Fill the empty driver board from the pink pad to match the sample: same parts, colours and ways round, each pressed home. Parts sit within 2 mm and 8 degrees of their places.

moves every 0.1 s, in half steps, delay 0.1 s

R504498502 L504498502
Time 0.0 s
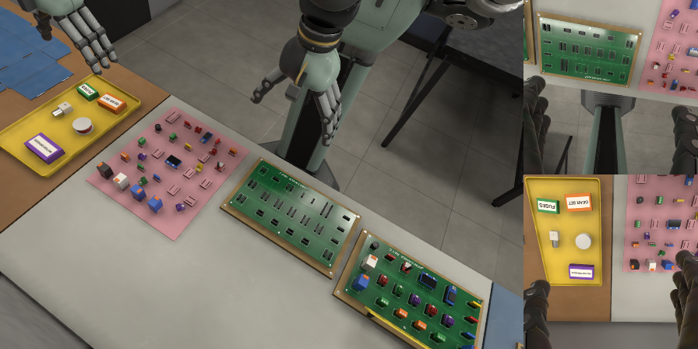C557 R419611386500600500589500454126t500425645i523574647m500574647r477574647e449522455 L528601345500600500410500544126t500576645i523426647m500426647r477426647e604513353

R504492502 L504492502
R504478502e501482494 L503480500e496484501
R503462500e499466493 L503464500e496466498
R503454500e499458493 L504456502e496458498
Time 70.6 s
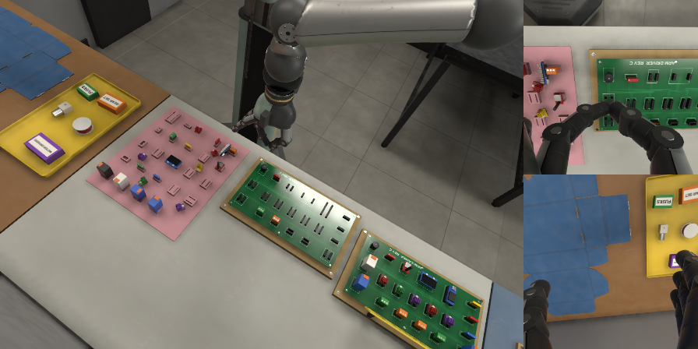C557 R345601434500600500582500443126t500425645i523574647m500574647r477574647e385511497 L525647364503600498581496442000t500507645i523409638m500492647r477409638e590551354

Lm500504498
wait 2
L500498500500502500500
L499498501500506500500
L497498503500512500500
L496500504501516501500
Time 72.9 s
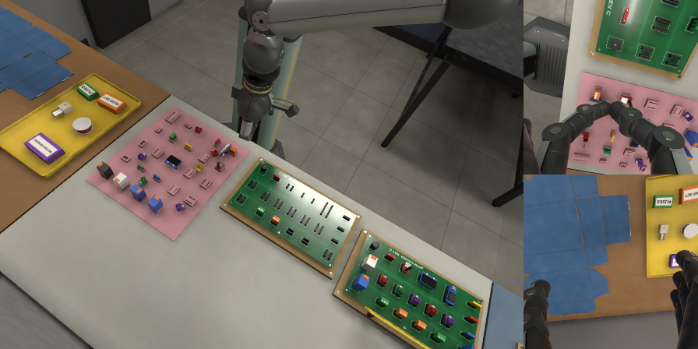C557 R345601434500600500582500443126t500425645i523574647m500574647r477574647e385511497 L512647370499600500458500409000t500507644i523409638m500493646r477409638e575542350

L485498513499574501500m500503499e472482498
L485498513500574503500e473482500
L486498512500576503500e475482501
L486500512499578501500e473480500
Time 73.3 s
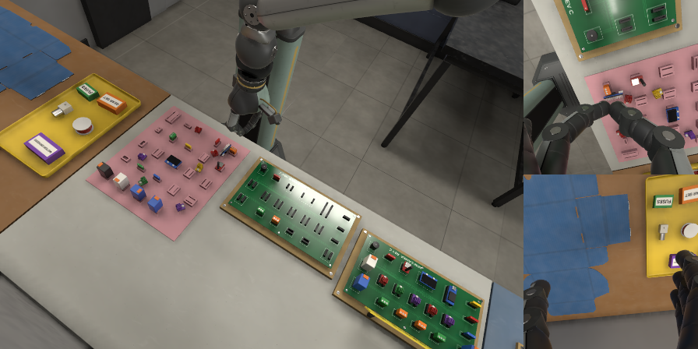C557 R345601434500600500582500443126t500425645i523574647m500574647r477574647e385511497 L508647372498600500420498439000t500507644i523409638m500493646r477409638e569538350

L486500512499576501500e469482501
L488498510499576501500e470484503
L489498512499578501500e472480504
L492498512499576501500e471482506
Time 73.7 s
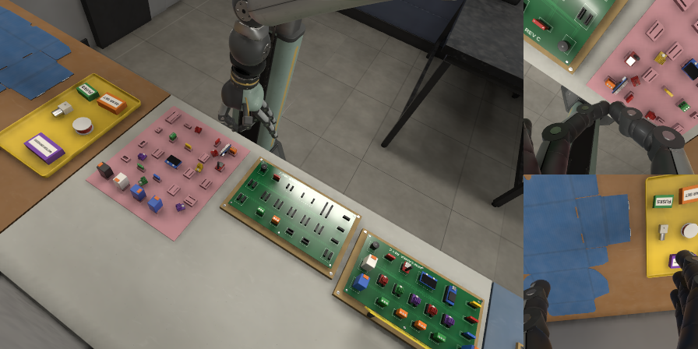C557 R345601434500600500582500443126t500425645i523574647m500574647r477574647e385511497 L505647374498600500400498500000t500507644i523409638m500492646r477409638e563534350

L491498510499576501500e471482506
L492500509499574501500e473482505
L492500509499572501500e473482505
L495498509500570500500e475482507
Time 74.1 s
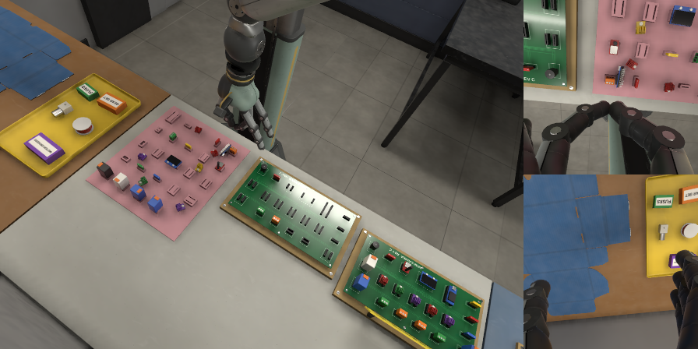C557 R345601434500600500582500443126t500425645i523574647m500574647r477574647e385511497 L502647376498600501416498554000t500507644i523409638m500492646r477409638e557529352

L495498509500568500500e475484507
L496500507499566501500e476484508
L496500507499564501500e476484508
L497498506497562500500e476486508
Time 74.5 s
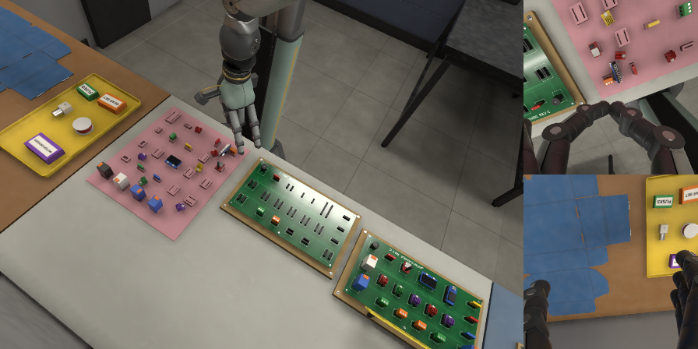C557 R345601434500600500582500443126t500425645i523574647m500574647r477574647e385511497 L501647378498600501454498589000t500507644i523409638m500492646r477409638e552525353

L499498507499558499500e476488508
L499500507500554500500e482488508
L499500504500550500500
L500498503500546500500e486488506
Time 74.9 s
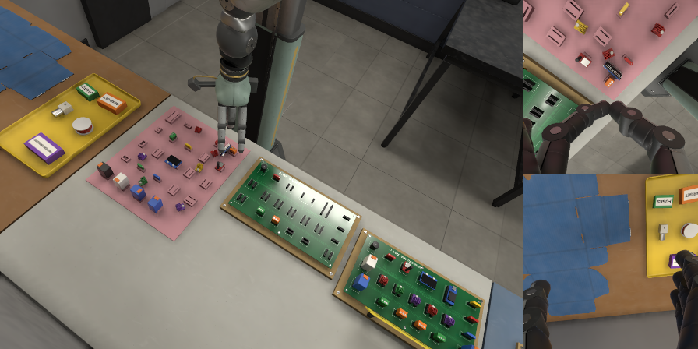C557 R345601434500600500582500443126t500425645i523574647m500574647r477574647e385512497 L500647379499600500491499600000t500507644i523409638m500492646r477409638e547522355

L500498503500542500500
L500500503499538501500e485490508
L500500503499534501500
L500498503500530500500
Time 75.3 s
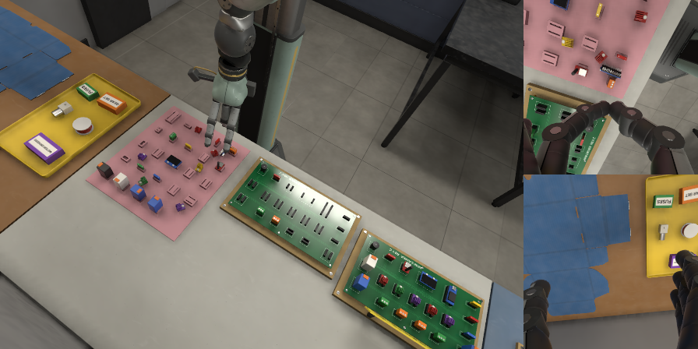C557 R345601434500600500582500443126t500425645i523574647m500574647r477574647e385512497 L499647380500600500529500596000t500507644i523409638m500492646r477409638e544520357

L500498503500526500500m500504499e487494505
L501500501500522500500
L501500501500516500500
L501498501500512500500m500504498
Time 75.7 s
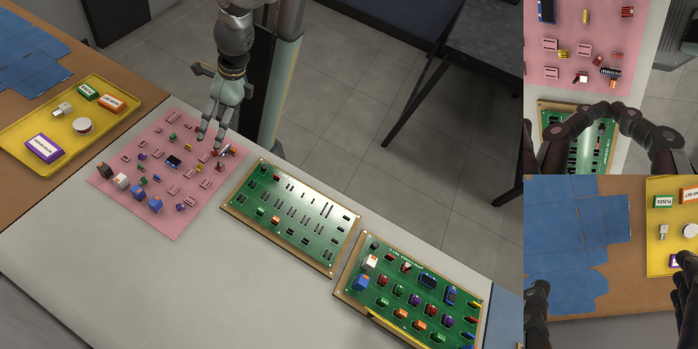C557 R345601434500600500582500443126t500425645i523574647m500574647r477574647e385511497 L499647380500600500548500588000t500507644i523409638m500493647r477409638e542518358

L503498500500508500500
hold
hold
hold
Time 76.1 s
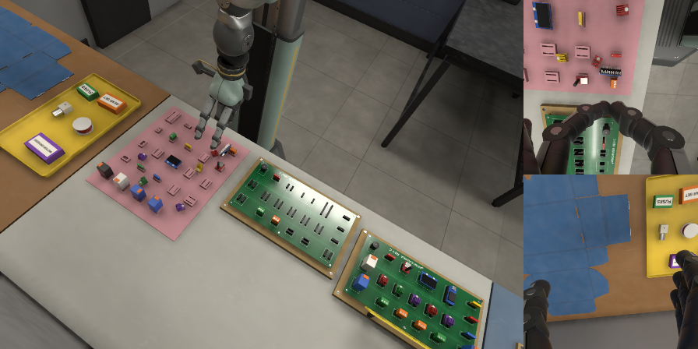C557 R345601434500600500582500443126t500425645i523574647m500574647r477574647e385511497 L499647380500600500553500585000t500507644i523409638m500493646r477409638e542518358

hold
L503498500499476501500m500503499e511516491
L501498499499450501500t500502499i500497498m500499499r500497497e530540476
L500500494500428500500t500508500i500491494m500493500r500492494e546570461
L500500489500410500500t500512501i500489491m500490501r500489491e553592457
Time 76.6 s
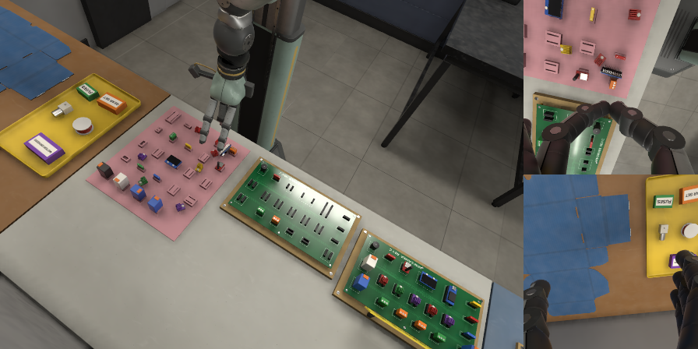C557 R345601434500600500582500443126t500425645i523574647m500574647r477574647e385512497 L498647380500600500531500595000t500508644i523408637m500492646r477408637e545522355

L499500486499400501500t500510501i500491493r500491493e554596462
L499500483499400501500m500495501e530560482
L498500485499402501500t500502500m500499500e515526492
L495498485499400501500r500499499e506512497
